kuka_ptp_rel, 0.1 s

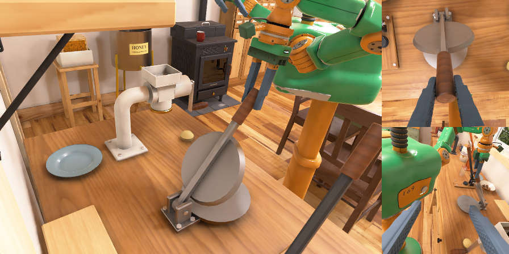R joints 107 45 -73 72 -18 104 -72, 287 -81 423, -47 78 -42, 81 57 15, 80. L joints 47 131 -25 121 -60 93 53, 212 368 286, 12 12 -99, 71 -70 0, 28. Torso joints 902. Camera 277 944 545, 11 -85 -52, -98 -17 7

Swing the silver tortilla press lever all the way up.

R: PTP_REL {A1 0.00, A2 -0.11, A3 -0.03, A4 -0.11, A5 -0.04, A6 0.00, A7 -0.01}
L: PTP_REL {A1 -2.72, A2 -1.08, A3 2.22, A4 -3.86, A5 -3.14, A6 -1.22, A7 -1.41}
L: GRIP(22.9)
